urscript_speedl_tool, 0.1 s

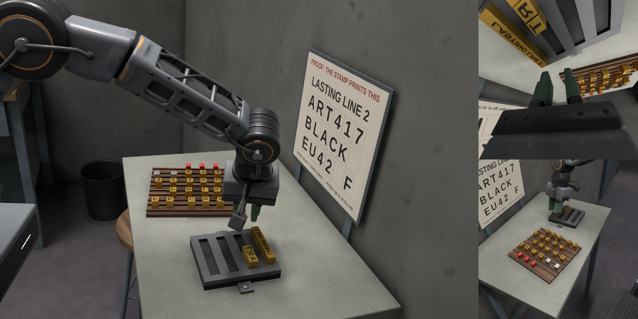R 47 435 648, -2 95 32, -100 -3 2, 23. Camera 1369, 4 45 89, 100 -8 0

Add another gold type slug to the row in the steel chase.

speedl(in_tool([-0.111, 0.017, 0.033, 0.23, 0.07, 0.66]), a=5)
rq_move(193)
